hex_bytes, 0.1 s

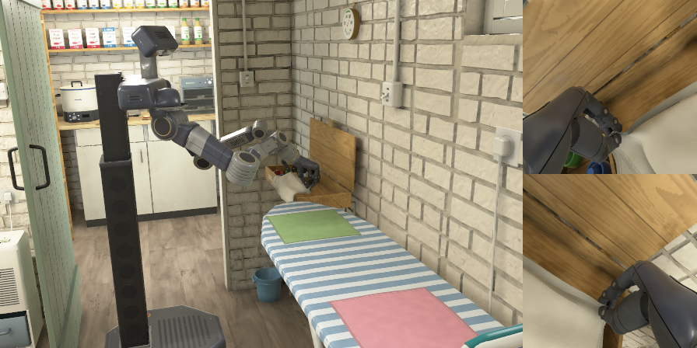R 179 571 1903, 14 99 4, 96 -14 23, 0, tips 17 33 123, 24 46 124, 7 47 122, -10 43 56, -22 42 51. L 122 570 2138, 13 99 4, -96 14 -23, 0, tips 16 -31 123, 24 -44 123, 6 -43 123, -10 -43 56, -22 -41 51. Base. Camera 651, -1 26 96, 100 3 0

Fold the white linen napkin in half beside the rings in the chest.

800800800800800800FFF800800800800800800800800800800800800800800800800800800800800800FFF800800800800800800800800800800800800800800800800800800
